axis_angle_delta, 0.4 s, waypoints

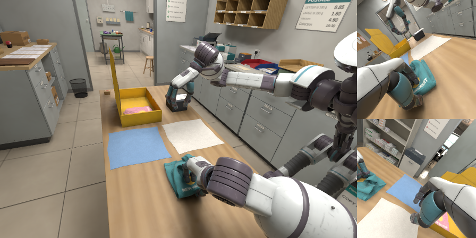R 778 -329 178, 1 0 -100, 100 1 1, 31, tips 22 32 153, 30 84 155, 6 84 155. L 850 -2 24, 0 -14 -99, 0 99 -14, 35, tips 22 -31 153, 29 -85 154, 6 -88 154. Base. Camera 1089 315 525, -37 -77 -52, -92 39 7

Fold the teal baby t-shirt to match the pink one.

right position: 0.1 0.1 -0.1; rotation: -0.87 -0.49 0.07 0.3; gripper: 3.1; thumb: 0.0 0.0 0.0; index: 0.0 0.0 0.0; middle: 0.0 0.0 0.0
left position: 0.0 -0.5 -0.2; gripper: 0.0; thumb: 0.2 -2.2 -0.6; index: 0.0 1.6 -0.4; middle: 0.0 1.1 -0.2
base: 0.0 0.0 0.0
